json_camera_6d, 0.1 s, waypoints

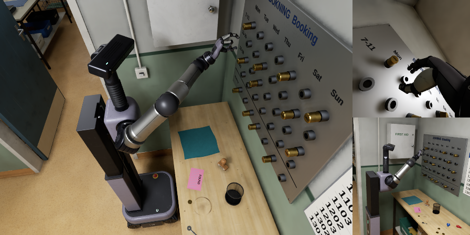R 264 -335 962, 99 -14 2, -8 -66 -74, 40, tips 13 13 105, 19 65 105, 6 66 105, -8 34 56. Base. Camera 1994, -7 -66 -75
{"arm": {"position": [0.264, -0.335, 0.962], "rotation": [-0.112, -0.736, 0.667, -0.077, -0.663, -0.744], "gripper": 0.040, "thumb": [0.013, 0.013, 0.105], "index": [0.019, 0.065, 0.105], "middle": [0.006, 0.066, 0.105], "ring": [-0.008, 0.034, 0.056]}, "base": [0.000, 0.000, 0.000]}

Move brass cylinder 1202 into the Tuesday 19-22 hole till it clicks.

{"arm": {"position": [0.278, -0.251, 0.927], "rotation": [-0.111, -0.737, 0.667, -0.074, -0.663, -0.745], "gripper": 0.040, "thumb": [0.012, 0.012, 0.104], "index": [0.019, 0.065, 0.105], "middle": [0.005, 0.066, 0.106], "ring": [-0.008, 0.033, 0.056]}, "base": [0.000, 0.000, 0.000]}
